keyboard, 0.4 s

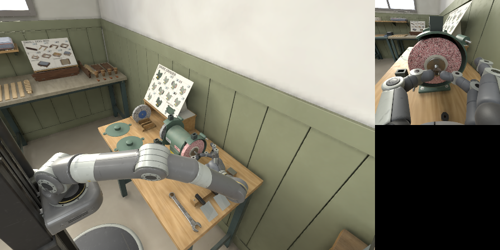R 97 710 717, -52 14 85, 85 3 52, 11, tips 0 -19 158, 30 95 176, 0 15 160, -30 100 175. Base. Camera 882, 3 58 81, 100 -5 0

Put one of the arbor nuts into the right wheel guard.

> a4 w6 x11
